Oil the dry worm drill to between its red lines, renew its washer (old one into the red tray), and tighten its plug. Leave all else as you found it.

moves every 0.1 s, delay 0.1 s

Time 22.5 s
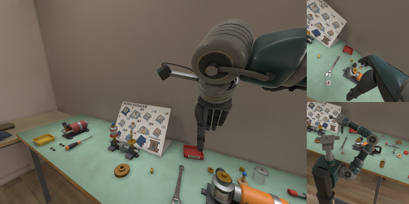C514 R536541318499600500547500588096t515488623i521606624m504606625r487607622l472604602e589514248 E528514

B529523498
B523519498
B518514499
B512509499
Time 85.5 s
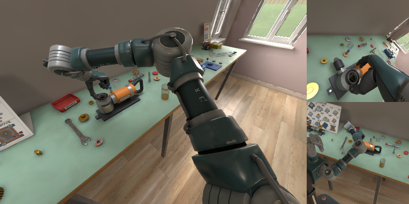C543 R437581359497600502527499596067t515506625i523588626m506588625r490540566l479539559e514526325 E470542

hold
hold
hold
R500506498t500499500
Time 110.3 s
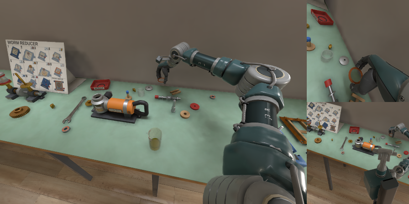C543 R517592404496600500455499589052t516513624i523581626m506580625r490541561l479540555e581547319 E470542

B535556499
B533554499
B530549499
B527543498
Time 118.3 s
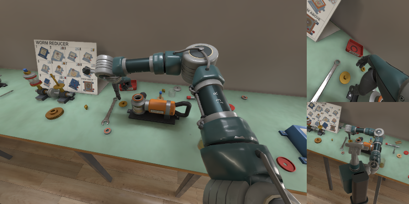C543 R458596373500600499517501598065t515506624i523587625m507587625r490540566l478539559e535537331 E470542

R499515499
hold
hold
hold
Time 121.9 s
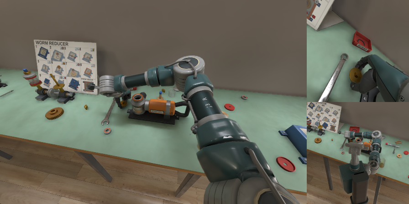C543 R456613373500600500518500598044t515516624i524576626m507576625r490541558l479540552e532545333 E470542

R500470498r500501499l500501499
R502463497
R505459496
R510455492
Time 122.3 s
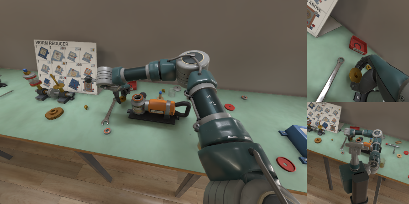C543 R457602373500600500518500598044t515516624i524576626m507576626r490542557l478541551e533540332 E470542

R516454489
R524459484e525479493
R531465479
R536469476
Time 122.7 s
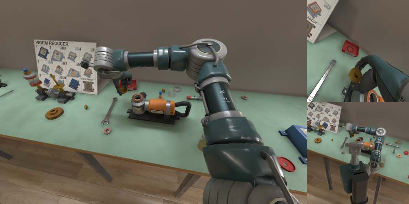C543 R463584368500600500518500598044t515516624i524576626m507576626r490542556l478541551e541531330 E470542

R537473476
R533490478
R527508482
R516520489
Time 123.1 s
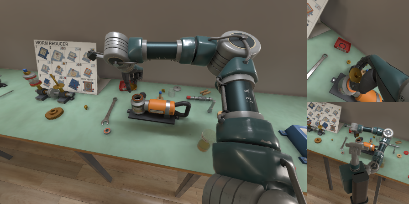C543 R478574359499600501518499598044t515516624i524576626m507576626r490542556l478541551e556528326 E470542

R506521494
R500514497
hold
hold
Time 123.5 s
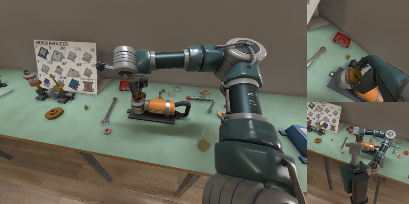C543 R482582356500600500518500598044t515516624i524576626m507576626r490542556l478541551e561532326 E470542

R500499498
hold
R500500499
hold
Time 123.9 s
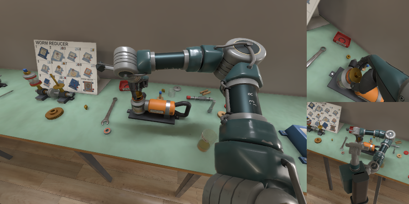C543 R482582356500600500518500598044t515516624i524576626m507576626r490542556l478541551e561532326 E470542

hold
hold
hold
hold
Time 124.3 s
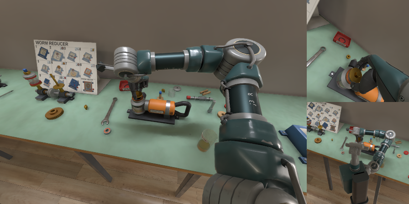C543 R482583356500600500518500598044t515516624i524576626m507576626r490542556l478541551e561532326 E470542

hold
hold
hold
hold
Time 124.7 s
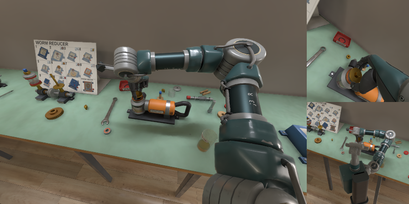C543 R482583356500600500518500598044t515516624i524576626m507576626r490542556l478542551e561532326 E470542

R499500498
R499501497
R500503497t500514498r500501499
R500503498
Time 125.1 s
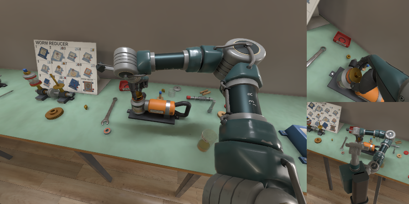C543 R482583356500600500518500598044t515516624i524576626m507576626r490542556l478541551e561532326 E470542

R500503498
R499502498
hold
hold
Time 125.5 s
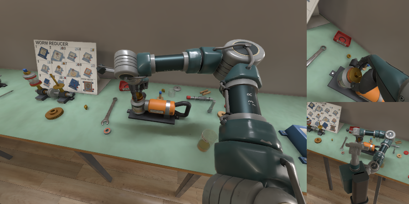C543 R482584356500600500518500598044t515516624i524576626m507576626r490543556l478542551e561532326 E470542

R500500498
hold
hold
hold
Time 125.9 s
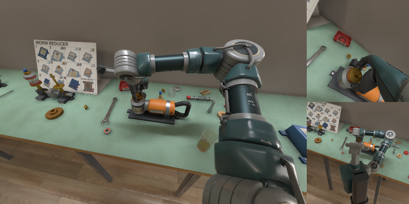C543 R482584356500600500518500598044t515516624i524576626m507576626r490543556l478542551e561533326 E470542

R500501498500505500500
R500502498500512500500
R499502499500521500500
R499502499499530500500e473492504
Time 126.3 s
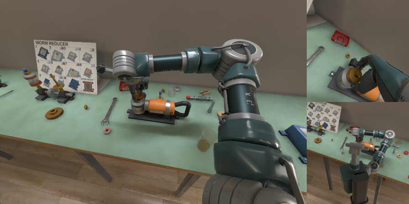C543 R482585356500600501526500597044t515516624i524576626m507576625r490543556l478542551e559532327 E470542

R499503498499542500500e461477500
R500503498499552499500e452465494
R500501499500557499500e451469491
R501500500500558499500e457486495
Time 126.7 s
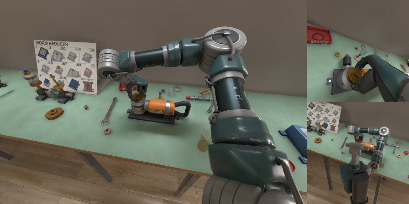C543 R482585356500600500574500568044t514517624i524576626m507576625r490543556l478542551e543524327 E470542

R501500500500558500500e464496497
R501501500501558500500
R500500499501558500500t503514498m499493498
R500500499500558500500e488513505
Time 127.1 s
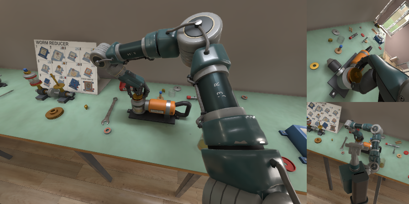C543 R483585356500600500600500491044t513516624i524576626m507576625r490543556l478542551e529520325 E470542

R500501500500558500500
R500501499500557500500
R500500499500557500500
R501501500500558500500
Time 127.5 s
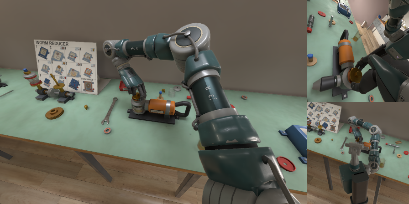C543 R482585356500600500560500420044t514516624i523576626m506576625r490543556l478542551e528525327 E470542

R501501499501558500500
R501501499501558500500e546506501
R501501499500558500500e553510499
R501501499500558501500
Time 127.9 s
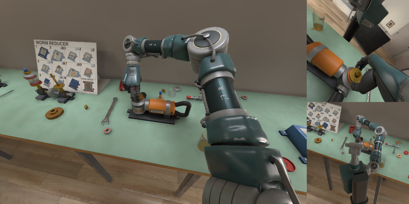C543 R482585356501600500482500402044t514516624i523576626m506576625r490543556l478542551e542527328 E470542

R501501499501557500500e557507489
R501501499501558500500
R501501499501558500500t504514498
R501501499501556500500e540492478
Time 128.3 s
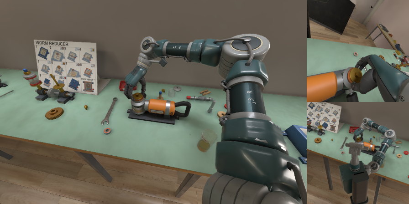C543 R482585356501600499415501447044t514517624i524576626m506576625r490543556l478542551e564529324 E470542

R501501498501548501500e530497483
R500501498501538501500e522501488
R500501498501526500500e513504494
R500501498501516500500t503510499i499494499m500494499
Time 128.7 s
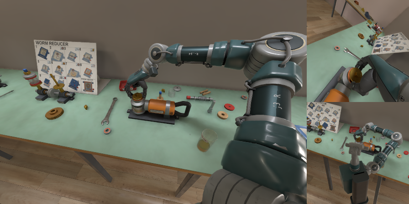C543 R482585357500600499401500514044t515517624i524576626m506576625r490543556l478542551e577527316 E470542

R500499498501508500500t501503500i500498500m500498500
R500496498501502499500t500499500i500501500m500501500
R500495498501497499500i500501500m500501500
R500494498501493500500t500498500i500502500m500502500
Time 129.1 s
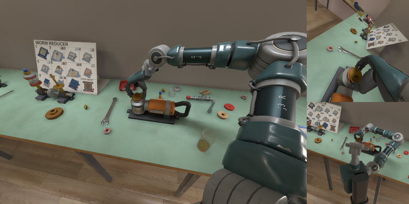C543 R482585356500600499404500528046t515516625i524577626m506577626r490543556l478542551e578526315 E470542

R500496498500488500500t500498500i500502500m500502500
R500498499500481500500t500494500i500505500m500506500r500499501l500499501
R499500500500467500500i500505500r500499502l501497503e488521515
R499500499500454500500r500498506l500498505
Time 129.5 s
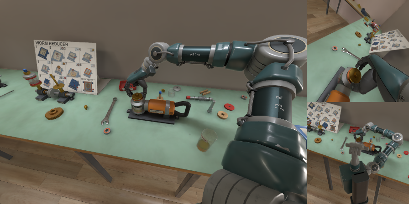C543 R482583356500600500401500511052t515513625i524580626m506580626r490543556l478541551e577529317 E470542

R499500499500447500500r500499504
R499499498500444500500l500500503
R499499498500443500500r500498503
R500500499500443500500r500498503l501500502e446501516
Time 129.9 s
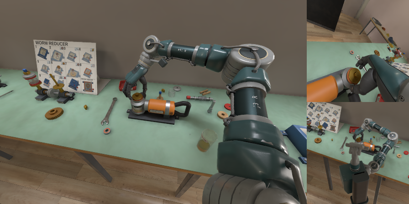C543 R482584356500600500418500443059t515510624i524584626m506584625r490541561l478539556e565535325 E470542

R500500499500443500500r500499503
R500499499500443499500r500500502
R500499499500446499500l500500502e452496503
R500499499501450499500r500501501e458481496
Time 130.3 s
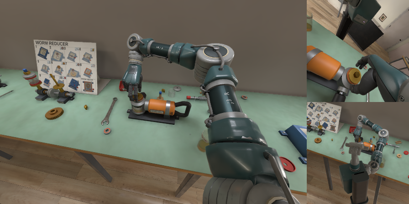C543 R482584356499600500487499401059t515509624i524584626m506584625r490539564l479539558e544536330 E470542

R500499498501451499500r500501501e460466488
R501499499501447499500r500501501e464464485
R501498499501444499500e475473487
R501499499500444500500
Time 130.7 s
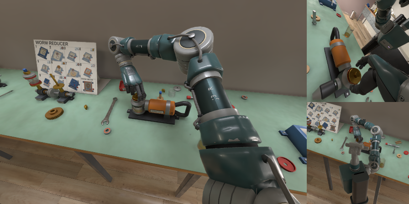C543 R482584356499600500558500418059t515509624i524584626m506584625r490540566l478539559e528524327 E470542

R501500499500444500500
R500500499500443500500e509486494
R499499499500443500500
R499499498500444500500
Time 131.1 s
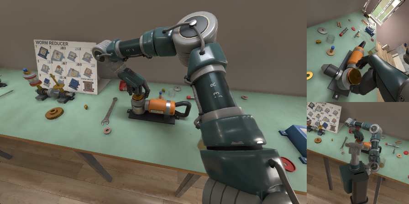C543 R483584356500600500599500487059t515509624i524584626m506584625r490540566l478539559e528518324 E470542

R500499498500444500500e530490495
R500499499500444500500
R499499498500449500500
R499500498500458500500
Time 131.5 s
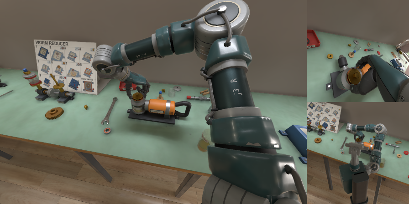C543 R483583357500600500577500564059t515509624i524584626m506584625r490540566l478539559e540513322 E470542

R499501498500469500500t500505500i500496500m501495500
R499502499500479500500e519502498
R499502499500488500500i500496500m500495500
R500500498500494500500t500504500i500495500m500495500
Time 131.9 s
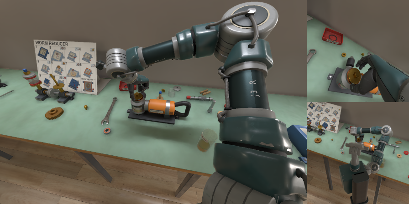C543 R482584356500600500538500592053t515512624i524581626m506580626r490540566l478539559e552514321 E470542

Rt500504500i500495500m500495500
R500499499500499500500t500504500i500495500m500495500
Rt500499500i500498500m500499500
Rt500505499i500497499m500498499
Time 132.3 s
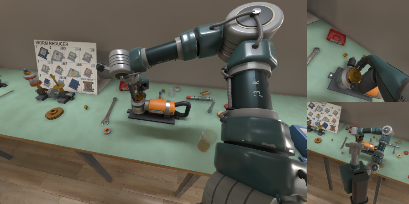C543 R482584356500600500532500595046t515515625i524577626m506576626r490540566l478539559e554514320 E470542

Rt501510499i500496499m500496499r500500497l501500498
Rt501515498i499494499m500494498
Rt501513498m500494498r500500497l501501497
R499500499500501500500t501514498i499493499m500493498r500500497l501500497
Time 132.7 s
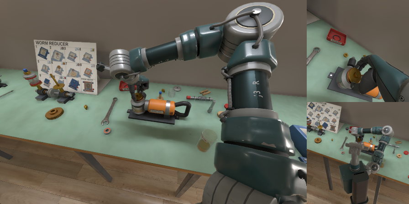C543 R482584356500600500532500595044t515516624i524576625m506575625r490540564l479539558e554515320 E470542

R499500499500505500500r500500497
R499500499501511500500r500500497l500500498
R499500499501521500500t501512498r500500497l500500498
R500500499500531500500t501507499i500496499m500496499
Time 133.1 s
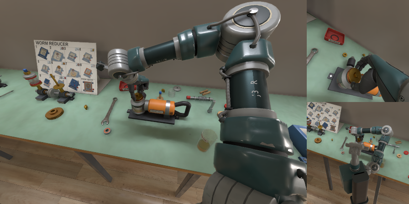C543 R482584357500600500539500592043t514517624i524575625m506575625r490540561l479539555e551514321 E470542

R500501499500543500500r499501499l500501499
R500500499501551499500e459502504
R499500499501555499500
R499500499501556499500
